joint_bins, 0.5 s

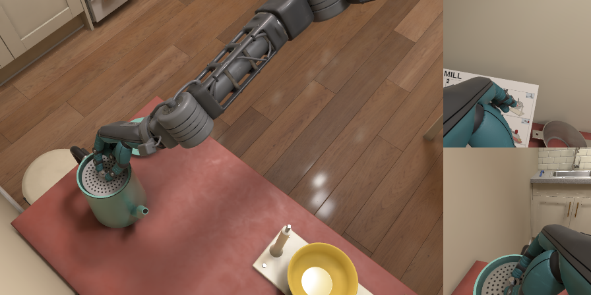R joints 11 51 -16 79 5 -57 121, 581 -625 167, 59 -2 -81, 0 -100 2, 4, tips 17 33 125, 16 61 126, 6 44 67, -10 42 60. L joints 13 14 -34 129 2 -82 78, 486 14 338, 23 -61 -76, -93 -38 2, 96, tips 15 12 123, 21 -106 124, 4 -106 125, -13 -107 122. Torso joints 609. Camera 705 -238 915, -37 -29 -88, -65 76 2

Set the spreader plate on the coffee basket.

128 127 128 127 127 129 128 26 128 120 129 127 136 129 128 128 128 128 128 128 128 128 128 128 128 128 128 255 128 128 128 128 128 128 128 128 128 128 128 128 128
